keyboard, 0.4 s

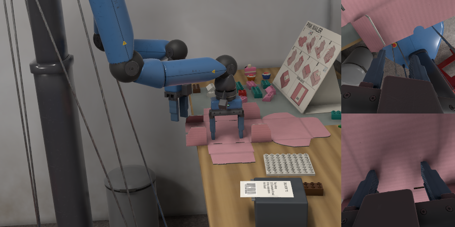R 145 597 1488, 0 100 0, 100 0 -2, 78. L -4 563 1602, -1 100 -5, -58 -5 -81, 44. Base. Camera 611, -2 33 94, 100 6 0

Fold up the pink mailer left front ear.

L> a12 f4 w21 i2 e24 l3
